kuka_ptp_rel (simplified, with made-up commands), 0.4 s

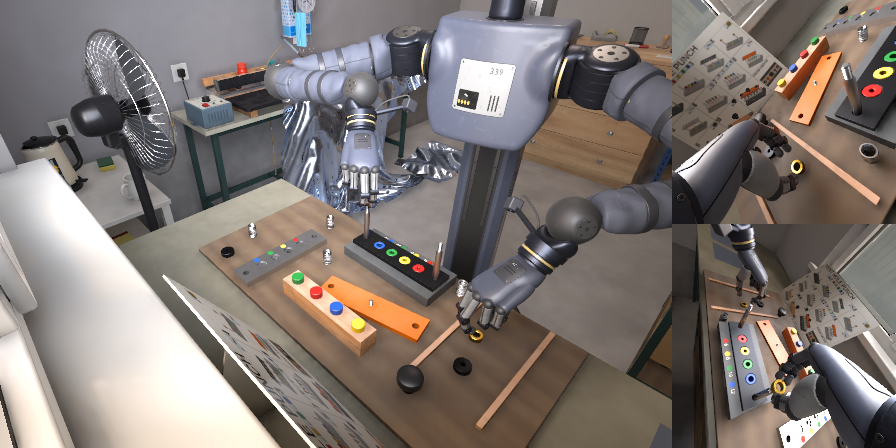R joints 72 52 -74 132 55 -71 46, 442 -102 153, 2 1 -100, 82 57 3, 18, tips 15 30 125, 24 64 126, 6 63 125, -10 41 61, -21 40 55. L joints 71 58 -86 107 63 -44 21, 547 198 58, 2 -1 -100, -82 57 -2, 32, tips 15 -23 124, 24 -70 125, 6 -71 125, -10 -40 66, -21 -39 60. Torso joints 645. Base. Camera 1083 280 596, -67 -48 -57, -58 81 -1

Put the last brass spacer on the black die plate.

R: PTP_REL {A1 -1.84, A2 -0.01, A3 -0.96, A4 -0.26, A5 -2.49, A6 1.18, A7 0.18}
R: GRIP(2.8)
R: SET_thumb({thumb_x 0.9, thumb_y 4.4, thumb_z -0.4})
R: SET_index({index_x 0.3, index_y -0.9, index_z -0.7})
R: SET_middle({middle_x 0.0, middle_y -1.6, middle_z -0.3})
R: SET_ring({ring_x 0.2, ring_y -0.7, ring_z 0.3})
R: SET_little({little_x -0.4, little_y 0.9, little_z 0.0})
L: PTP_REL {A1 -2.93, A2 -1.03, A3 -0.60, A4 -1.92, A5 -2.77, A6 2.67, A7 0.47}
L: GRIP(31.6)
